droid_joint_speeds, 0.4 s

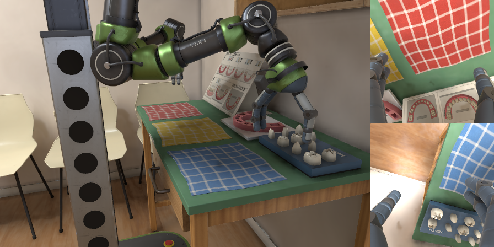R joints 27 -21 130 -26 -78 -141, 317 -393 935, 0 0 -100, -37 93 0, 100, tips 0 -59 146, 12 58 147, -12 58 147. L joints 31 -24 133 -22 -75 -147, 299 399 940, 0 0 -100, 42 91 0, 126, tips 0 75 145, 12 -74 147, -12 -74 147. Torso joints 703. Base. Camera -52 -913 1147, 26 92 -30, 96 -28 -4

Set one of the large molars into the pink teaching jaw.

[-0.30, 0.20, -0.21, -0.24, -0.24, 0.45, 0.47, 0.000, 0.031, -0.001, 0.000, -0.031, -0.001, 0.000, -0.031, -0.001, 0.00, 0.00, 0.00, 0.00, 0.00, 0.00, 0.00, 0.000, 0.000, 0.000, 0.000, 0.000, 0.000, 0.000, 0.000, 0.000, 0.000, 0.000, 0.000, 0.000]
